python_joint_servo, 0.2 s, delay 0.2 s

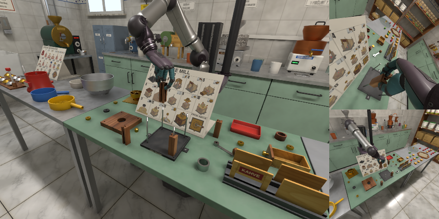R joints 53 37 55 94 7 64 -95, 492 4 233, 0 -1 -100, 2 100 -1, 19, tips 15 30 124, 23 64 125, 6 63 126, -10 43 56, -22 42 51. Torso joints 667. Base. Camera 1013 303 419, -78 -43 -45, -50 86 4
arm.servo_j([0.919, 0.652, 0.966, 1.638, 0.128, 1.125, -1.665])
arm.gripper.move(0.019)
arm.move_thumb(0.015, 0.030, 0.124)
arm.move_index(0.023, 0.064, 0.125)
arm.move_middle(0.006, 0.063, 0.126)
arm.move_ring(-0.010, 0.043, 0.056)
arm.move_little(-0.022, 0.042, 0.051)
torso.move(0.667)
base.move(0.000, 0.000, 0.000)

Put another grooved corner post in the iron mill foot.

arm.servo_j([0.901, 0.674, 0.958, 1.650, 0.120, 1.093, -1.668])
arm.gripper.move(0.004)
arm.move_thumb(0.016, 0.047, 0.119)
arm.move_index(0.023, 0.058, 0.123)
arm.move_middle(0.006, 0.055, 0.122)
arm.move_ring(-0.011, 0.043, 0.056)
arm.move_little(-0.021, 0.041, 0.051)
